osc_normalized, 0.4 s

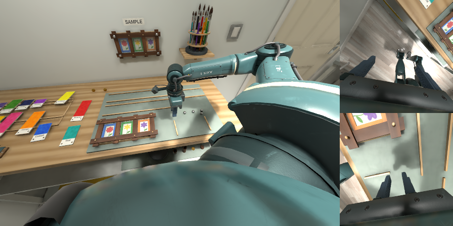R 380 -320 921, 0 0 -100, 87 -50 0, 30. L 331 251 1129, 0 0 -100, 0 -100 0, 110. Base. Head -40 48. Camera 90 -51 1349, 51 -43 -74, -64 -77 0

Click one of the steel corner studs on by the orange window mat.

[-0.075, -0.387, -0.072, 0.000, 0.000, 0.000, 0.45, 0.000, 0.000, 0.000, 0.000, 0.000, 0.000, -1.00, 0.000, 0.000, 0.000, 0.000, 0.000]
